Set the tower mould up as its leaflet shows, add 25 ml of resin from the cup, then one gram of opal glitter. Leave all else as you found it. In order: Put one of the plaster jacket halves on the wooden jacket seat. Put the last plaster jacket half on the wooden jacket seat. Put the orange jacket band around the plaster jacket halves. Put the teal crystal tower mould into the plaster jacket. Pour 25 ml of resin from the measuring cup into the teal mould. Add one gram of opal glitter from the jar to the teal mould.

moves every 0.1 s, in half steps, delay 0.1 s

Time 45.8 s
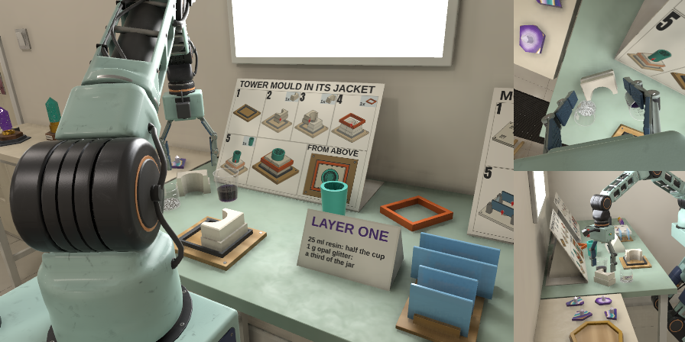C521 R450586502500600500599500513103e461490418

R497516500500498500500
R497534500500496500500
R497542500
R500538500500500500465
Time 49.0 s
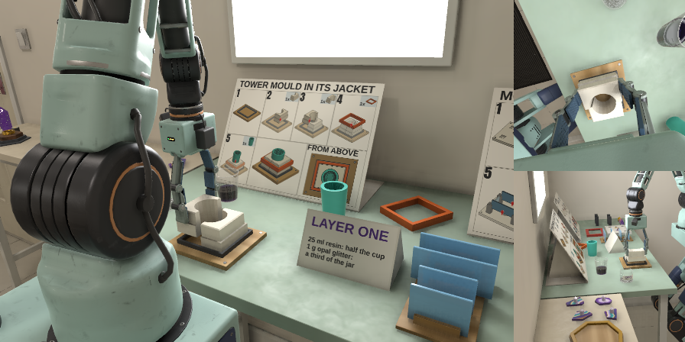C521 R462587439499600500555500584079e471455377

R502500499
R506506495
R510512490502500499500
R511516491
R506516495
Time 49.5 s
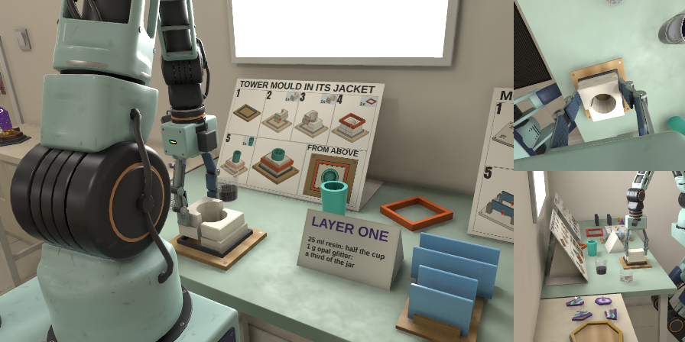C521 R464589437499600500555500584079e471455377

R502518499
R500516500
R500508500
hold
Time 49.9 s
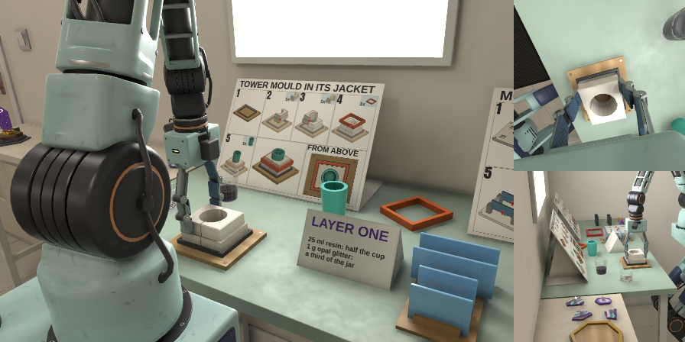C521 R464593437500600501555500584079e472456379

hold
R500502500501500502519
hold
hold
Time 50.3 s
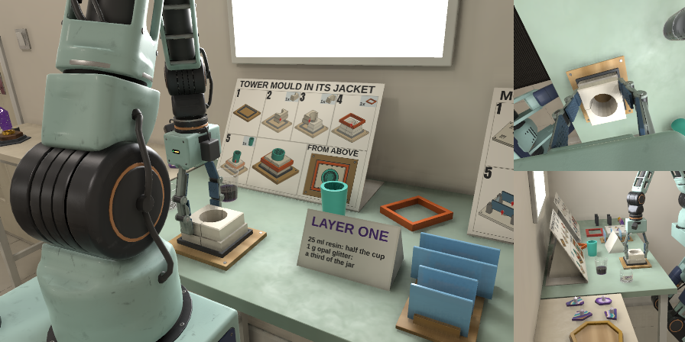C521 R464593437499600501555500584083e472456379

hold
R500500500
hold
R500488500
R500464500
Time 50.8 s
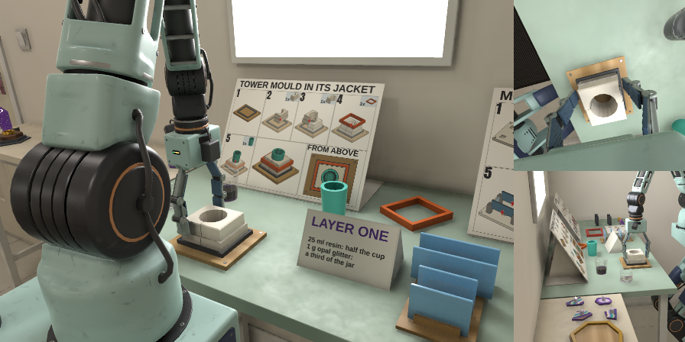C521 R464593437499600501555500584098e472456379

R514444499502508499500
R543438497500524500500
R574454494498542501500
R596478494498556501500
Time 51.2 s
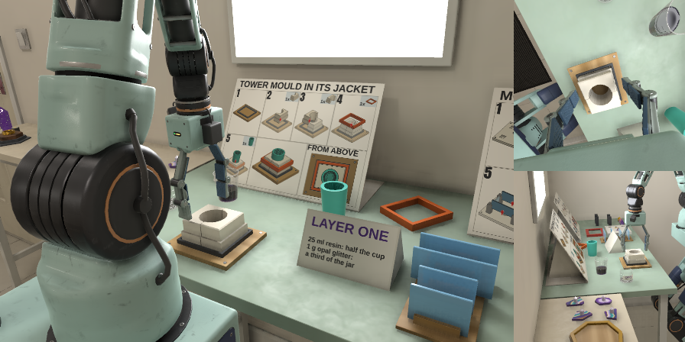C521 R468583437499600502562499579098e470453371

R606492493499562498523
R611496493499564498500
R609494491500562500500
R611494490500564500500
